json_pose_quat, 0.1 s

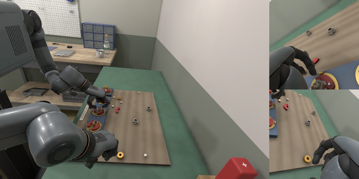R 501 -261 108, 0 1 -100, 69 72 1, 14, tips 18 25 108, 26 68 109, 6 44 75, -13 40 67. L 436 48 56, 5 0 -100, -95 -30 -5, 15, tips 17 -24 108, 26 -67 109, 6 -45 64, -13 -42 57. Base. Camera 558 -513 512, 8 86 -51, 99 -4 10
{"right": {"position": [0.501, -0.261, 0.108], "rotation": [0.000, 0.372, 0.928, 0.003], "gripper": 0.014, "thumb": [0.018, 0.025, 0.108], "index": [0.026, 0.068, 0.109], "middle": [0.006, 0.044, 0.075], "ring": [-0.013, 0.040, 0.067]}, "left": {"position": [0.436, 0.048, 0.056], "rotation": [0.016, -0.807, 0.589, -0.020], "gripper": 0.015, "thumb": [0.017, -0.024, 0.108], "index": [0.026, -0.067, 0.109], "middle": [0.006, -0.045, 0.064], "ring": [-0.013, -0.042, 0.057]}, "base": [0.000, 0.000, 0.000]}

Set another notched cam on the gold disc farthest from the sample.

{"right": {"position": [0.502, -0.266, 0.108], "rotation": [0.000, 0.372, 0.928, 0.001], "thumb": [0.018, 0.025, 0.107]}, "left": {"position": [0.461, 0.043, 0.071], "rotation": [0.014, -0.761, 0.648, -0.021], "gripper": 0.021, "thumb": [0.017, -0.021, 0.108], "index": [0.027, -0.073, 0.109], "middle": [0.006, -0.043, 0.071], "ring": [-0.014, -0.042, 0.061]}}
